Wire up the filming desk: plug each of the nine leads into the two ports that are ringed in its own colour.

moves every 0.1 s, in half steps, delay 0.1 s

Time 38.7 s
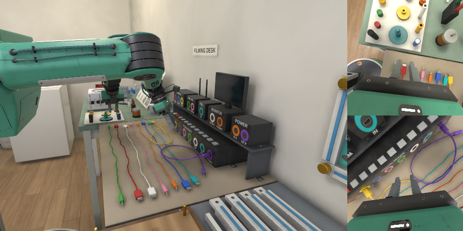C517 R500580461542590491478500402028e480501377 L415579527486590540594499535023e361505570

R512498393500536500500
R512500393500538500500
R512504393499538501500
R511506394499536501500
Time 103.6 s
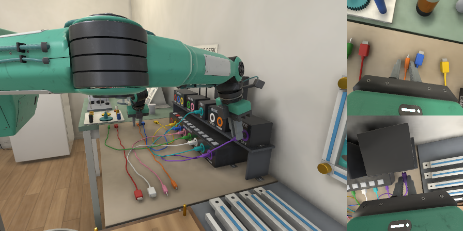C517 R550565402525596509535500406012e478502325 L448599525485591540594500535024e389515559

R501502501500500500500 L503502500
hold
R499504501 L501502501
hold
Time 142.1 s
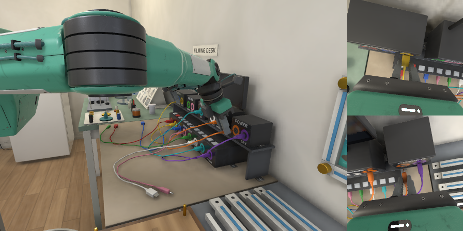C517 R543564411540591515535500406012e477501322 L505565523539591514535500406020e399500552

L520498509
L524498510
L528500512
L531500514
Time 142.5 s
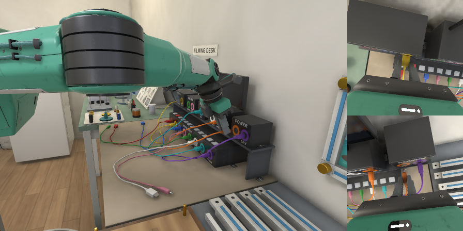C517 R543564412540591515535500406012e477501323 L506564523536592514534500406020e400500551

L503502500500500500500
hold
hold
L506504500
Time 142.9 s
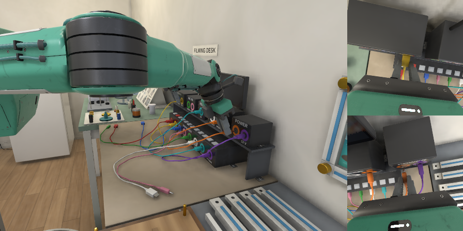C517 R544565412539591515535500406012e477501323 L506564523535593514534501406020e400500551

hold
hold
L504504499
hold
hold
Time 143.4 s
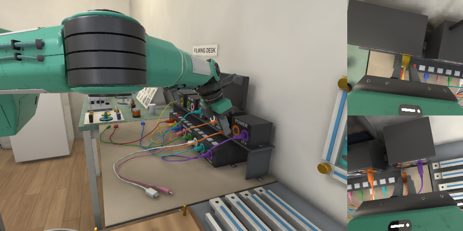C517 R543564412540591515535500406012e477501323 L506564523536592514534501406020e400500551

hold
R501498499
R504498499
R507498501
R508500503
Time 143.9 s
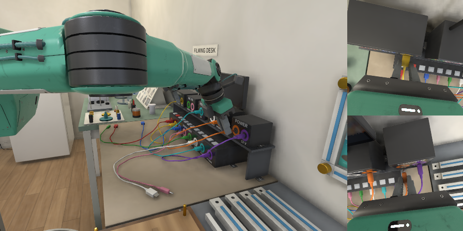C517 R544564412539591515535500406012e477501323 L506564523536592514534501406020e400500551

R510500504
R511498503
R511498503
R511500503
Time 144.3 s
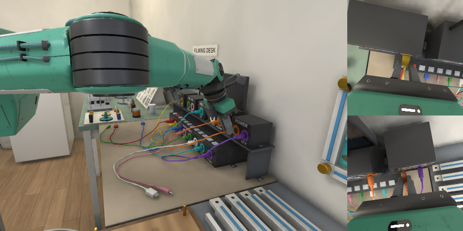C517 R546564412539591515535500406012e477501324 L506564523536592514534501406020e400500551

R513500504
R516500504
R517500506
R517500506
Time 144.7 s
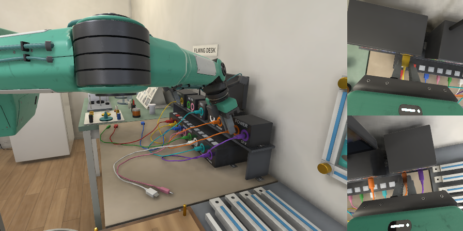C517 R548564413539591514535500406012e478501326 L506564523536592514534501406020e400500551

R520500506
R524500507
R528500509 L503502497
R532500510
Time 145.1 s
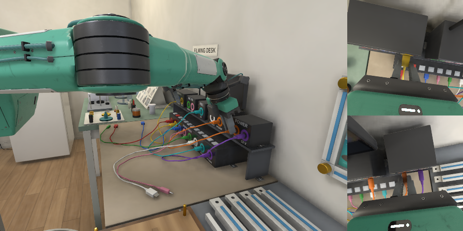C517 R548564413537592514535500406012e478502327 L506564523536592514534501406020e400501551

R503502500500500500500 L503502500500500500500
hold
hold
hold
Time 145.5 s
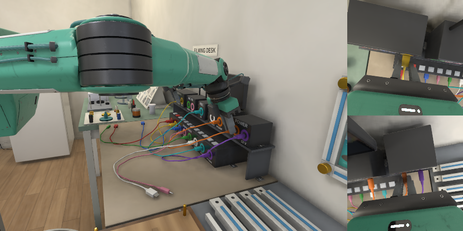C517 R548564413536592513535500406012e478502327 L506564523536592514534501406020e400500551

hold
hold
R503502503
R501502501
hold
hold
R500500500 L500500500
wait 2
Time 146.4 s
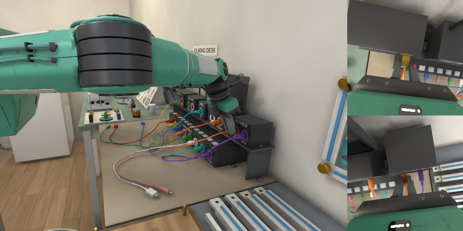C517 R548564413537592514535500406012e478502327 L506564523536592514534501406020e400500551

hold
R499498499 L499498499
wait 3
R499498499500500500517 L499498499500500500514
hold
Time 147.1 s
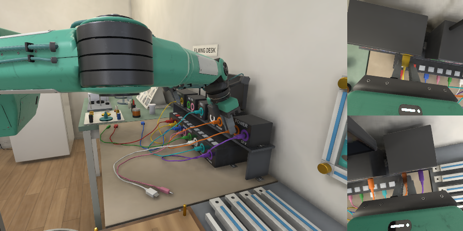C517 R548564413537592514535500406012e478501327 L506564523536592514534501406020e400500551

hold
R497498500 L497498500
R494494500 L494494500
R489480497501504499500 L490482498500496500500
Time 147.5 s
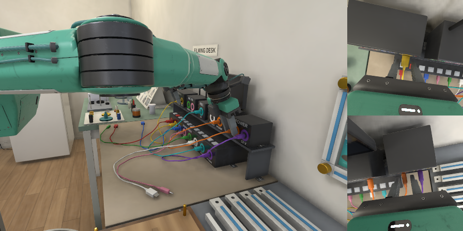C517 R548564413536592514535500406029e478501327 L506564523536592514534501406034e400500551

R476470490501510499500 L482472496499488499500
R451476478500520500500 L468476495499478499500
R427494468500528500500 L453490501499470499500
R416512460500532500500 L448508504500466500500
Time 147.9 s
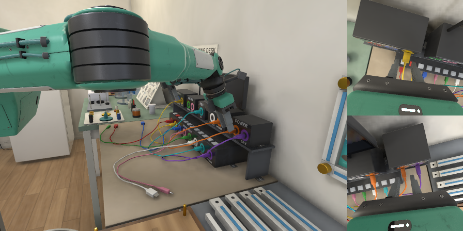C517 R543560411538592511528500404029e477499323 L502560522535592517543500410034e398497552

R410526457500534500500 L446522505500466500500
R410532457499536499500 L448528507501464499500
R411534458499536499500 L448530509501464499500
R414534458500536500500e489506477 L448528509500464500500
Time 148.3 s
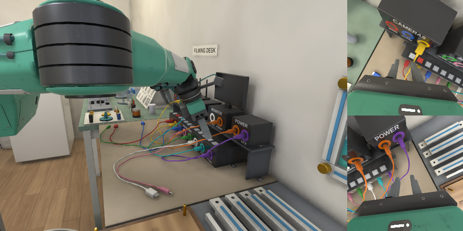C517 R524565401541591501502500400029e473500313 L491564524531592526565500424034e393498556

R420534458500536500500 L448528509500464500500
R424530462500536500500 L449528508501464499500
R428532464500536500500 L452528508503464500500
R437532467500536500500 L453528509501464501500
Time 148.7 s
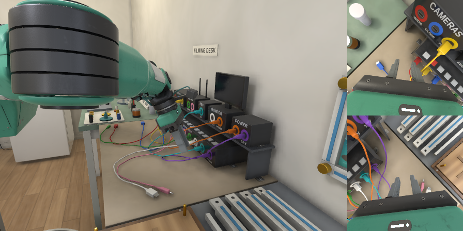C517 R505573391540591489472500404029e470503307 L479571526522591535585500447034e390501558

R444532468499536501500 L453528509500464500500e497508503
R448532470499536501500 L455526511500464500500
R449532471500536500500 L457526511500464500500
R451532473499536499500 L457528511501464501500
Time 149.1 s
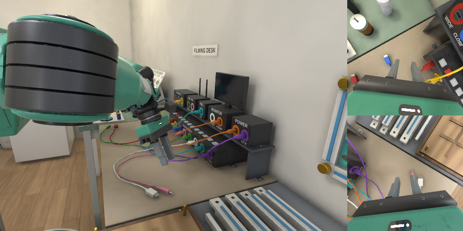C517 R494579385536591479450500413029e470505307 L470577528513591539595500469034e389502559

R455534474499536499500 L457528511503464500500
R462538478500534500500 L459528512501464499500
R469540483500530500500 L460528511500464500500
R482540490500524500500 L466532508501466501500
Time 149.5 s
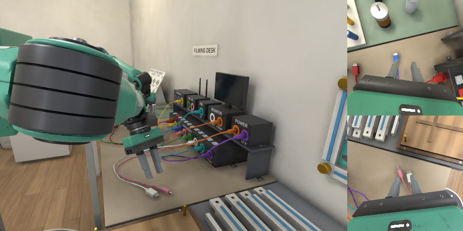C517 R485587380530590470429500430029e470511307 L461583531502591542600500496034e387506560

R493534496500516500500 L476536507501470501500
R497518497 L484538504500478500500
R499504499 L493532501500486500500
R497498500500500500500 L496518499500492500500
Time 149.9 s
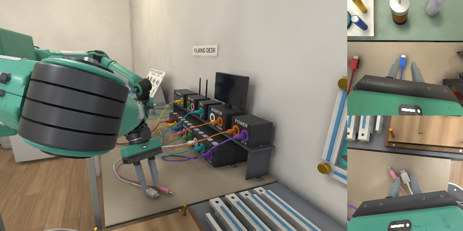C517 R482594378526590466421500439029e471515308 L456591532492590542598500518034e387510560

hold
hold
hold
R499498499500496500500 L496508499
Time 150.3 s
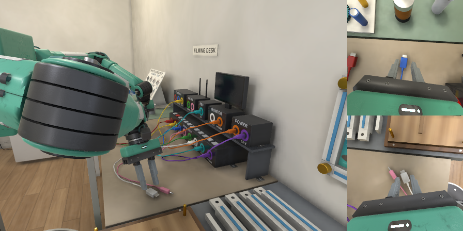C517 R482594378526590466421500439029e471515309 L456594532490590542598500522034e388512559

R499498499500490500500 L492520497500498497500
R497498500500484500500e500488497 L493524496
R496496499500480500500 L496520499
R497496497500478500500 L499512501
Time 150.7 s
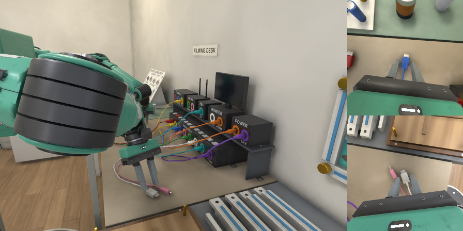C517 R482594378529590468426500432029e470514308 L455598532491591541597499523034e388514559

R497498497500478500500
R499498499500484500500
R500498500500490500500
R499498501500494500500
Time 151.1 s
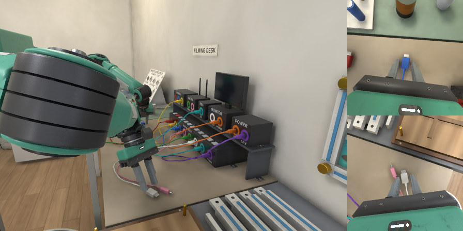C517 R482594378533591473436500423029e469513305 L455599532491591542597499523034e388515559

hold
hold
hold
L499502499500500500466
hold
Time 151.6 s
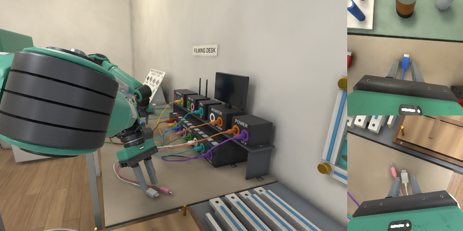C517 R482594378533591473438500422029e469513305 L455599532491590541597500523034e388515559

L500502500
hold
L501490501499504499500
L501470501499512499500e497478503
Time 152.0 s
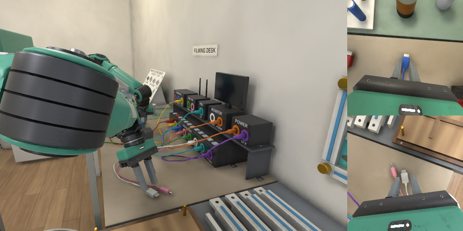C517 R482594378533591473438500422029e469513305 L455599532490590541597500523020e388515559

L497440497500520500500
L494412491500526500500
L494404489500530500500
L496414487500534500500
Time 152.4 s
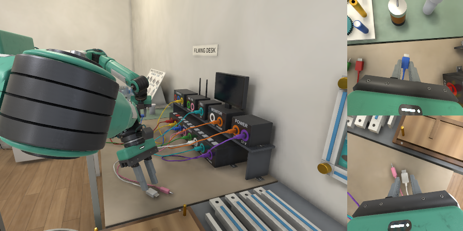C517 R482593378533590473438500422029e469513305 L455584531498591542600499506020e385508561

L500436486500538500500
L502456487500538500500
R499498499 L502474487500538500500
L503484486500538500500
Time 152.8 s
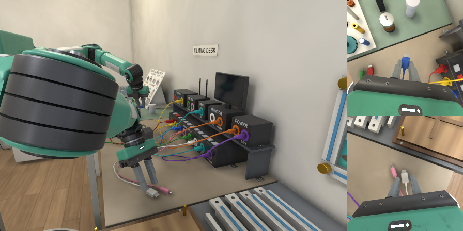C517 R482594378533591473438500422029e469513305 L455572528510591541598499478020e380501563

L503490486500536500500e489490506
L504490487500536500500
L504492487500538500500
L502494487500538500500
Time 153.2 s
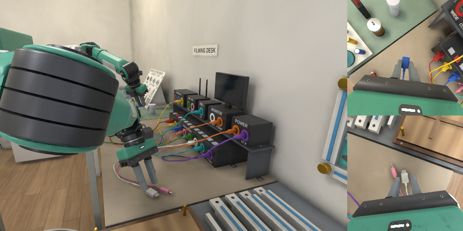C517 R482593378533591473438500422029e469512305 L456570525521591537587500451020e376499565

L504490487500538500500
L506490489499538499500
L514490492499538499500
L528488497501538499500
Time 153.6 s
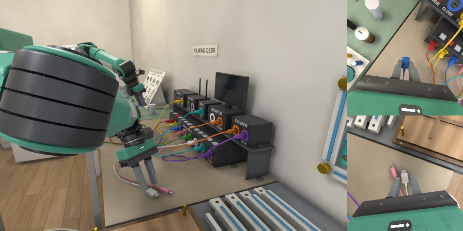C517 R482593378533591473438500422029e469512305 L458568522532591528567499426020e371499567

L549486505501536499500
L575486513500534500500e524490490
L593486524500530500500
L602484529500524500500
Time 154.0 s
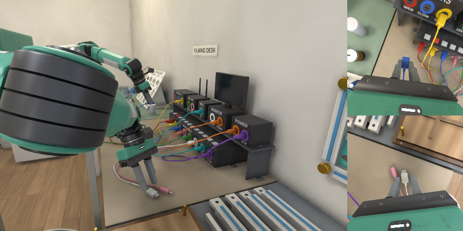C517 R482593378533590473438500422029e469512305 L471566525537591520548500412020e373498566

L599486532499518499500
L592488531500514497500
L576492526501510499500
L556496520
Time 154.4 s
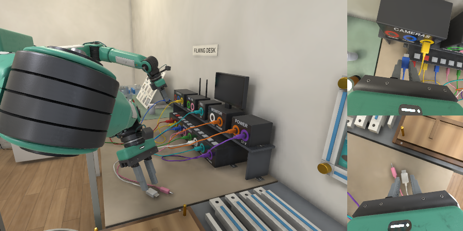C517 R482593378533591473438500422029e469512305 L492564531540591515536499407020e384498561

L534498512
L513498504
hold
hold
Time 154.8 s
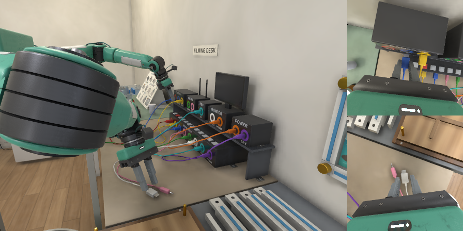C517 R482593378533591473438500422029e469512305 L499564534540591515535500406020e390499558

hold
R497502500 L499498501
R497506500 L501498504501502499500
R497508500 L504498504
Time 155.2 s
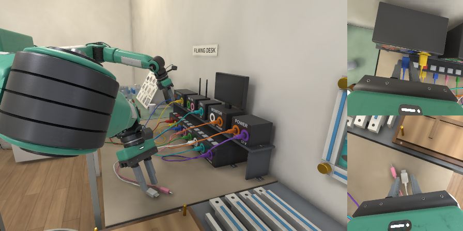C517 R482594378533591473438500422029e469512305 L499564534540591515535500406020e390499558

R499510499500502500500 L506498503
R499510499 L507498501
R497510500 L507498501
R497510500 L507498504
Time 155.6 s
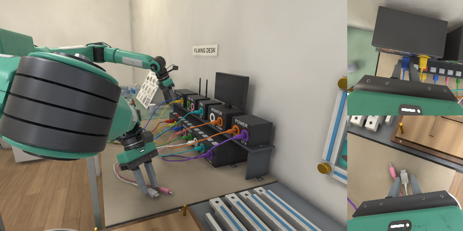C517 R482596378533591473437500422029e469514305 L501564535540590515534500406020e390499557

R499510499 L510498504
R500510500 L511498506
R499508501 L514500506e511496492
R500508500 L515500507
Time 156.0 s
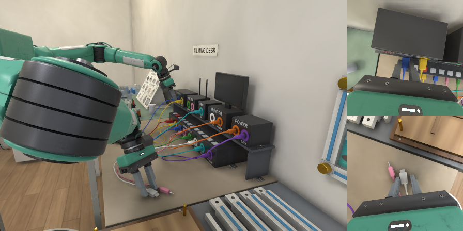C517 R482599378533591473437500422029e469515306 L502563535539591514534500406020e392500557

L515500507
L517500509
L521500510
L525500512
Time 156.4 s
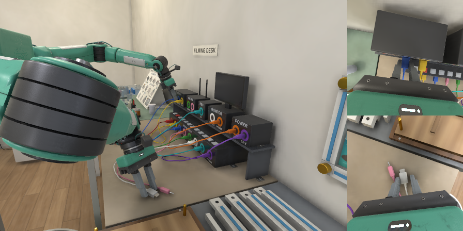C517 R482599378533590473437500422028e469515306 L503563535539591514534500406020e393499555

L530500513
R504502501 L504502501500500500500
R504502501 L504502501501500496500
hold
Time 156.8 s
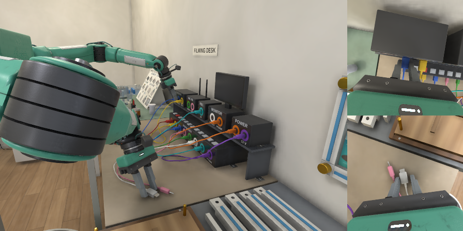C517 R482599378533591473437499422029e469515306 L503563535537592514534500406020e394499555

hold
hold
hold
L506500500501500496500
hold
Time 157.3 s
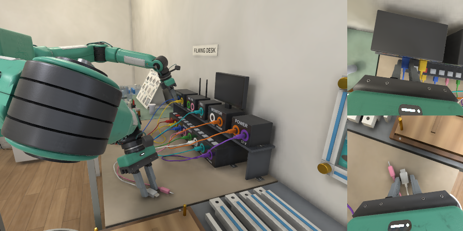C517 R482599378533591473437500422029e470515306 L503563535539591514534500406020e393499556

L503498500
hold
hold
L499498499500500500500
hold
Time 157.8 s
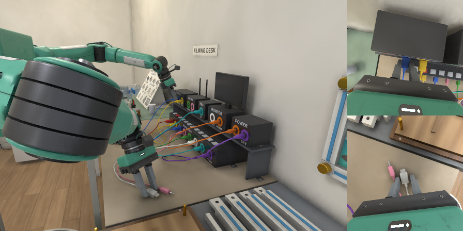C517 R482599378533591473437500422029e469515306 L503564535540591515534500406020e393499556

hold
hold
R501502499501500499471 L499498499500500500510
L499498499500500500507
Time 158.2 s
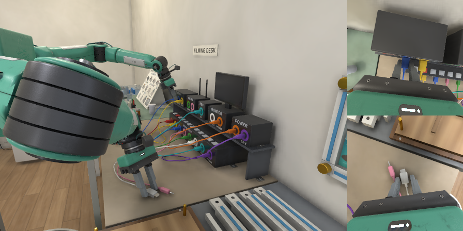C517 R482599378532591473437499422020e469515306 L503564535539591515534500406029e393499556

hold
hold
R500494500500498497500 L496492499
R501474501500492497500 L487476496500496497500
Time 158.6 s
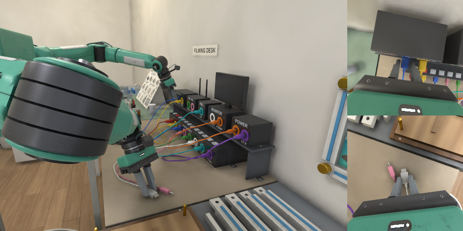C517 R482599378533591473437500422020e469515306 L503563535539591515534500406027e393499556

R507454513500486500500 L468464490500492497500
R519440537500476500500 L435470480499488499500
R536438560500470500500 L410486474499484499500
R547442574500468500500 L398504471500482500500
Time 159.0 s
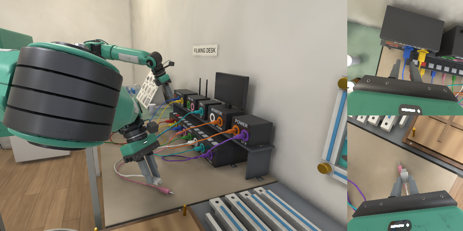C517 R486589383537590478449500414020e470511306 L493558532540590517541499409027e387496559

R551448581500466500500 L396514471499480501500
R553450583500464500500 L393518471499476501500e455500519
R551452584501464499500e522470554 L391518475500472503500e457498517
R550456583501464499500 L394518478501466501500e467502512
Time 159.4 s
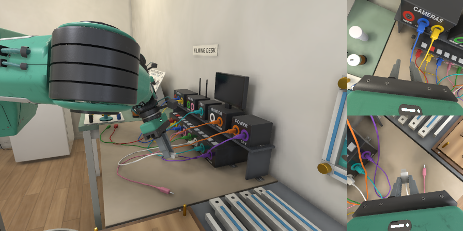C517 R497578401540591488472500404020e474505316 L471561526537590523555499417027e375495565

R550460585501462499500 L400518481500462500500e473506510
R550464588500462500500 L407518482499462501500
R549468587500464500500 L412518485499460501500
R547470585501462499500 L412522485500460503500
